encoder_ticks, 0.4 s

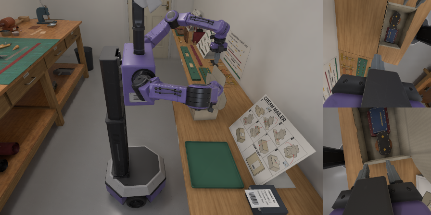R joints 115 47 53 115 -51 -55 -25, 448 -102 112, 0 40 -91, 100 3 1, 50. L joints 134 21 58 78 -19 -103 -12, 553 108 336, 7 0 -100, -100 -3 -7, 0. Torso joints 739. Base. Camera 44 -1055 841, 11 79 -60, 99 -11 5
3362,2580,2647,3357,1470,1426,1760,50,3568,2287,2708,2934,1833,875,1914,0,739,0,0,2048

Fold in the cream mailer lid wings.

3354,2600,2646,3364,1467,1436,1741,50,3563,2271,2710,2923,1822,890,1913,0,739,0,0,2048
